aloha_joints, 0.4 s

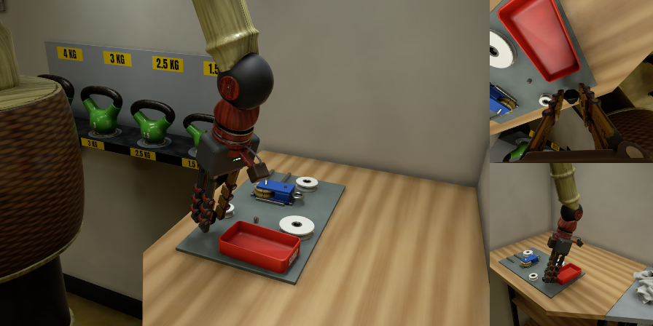R joints 76 56 -11 113 15 39 -165, 196 -464 912, 9 32 -94, -97 25 -1, 32. Torso joints 362. Base. Camera -324 -907 1303, 75 53 -39, 59 -81 2
[1.320, 0.978, -0.184, 1.971, 0.263, 0.684, -2.874, 0.24, 0.362, 0.000, 0.000, 0.000]

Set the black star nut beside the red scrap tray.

[1.237, 0.845, -0.136, 2.165, 0.076, 0.297, -2.641, 0.00, 0.362, 0.000, 0.000, 0.000]
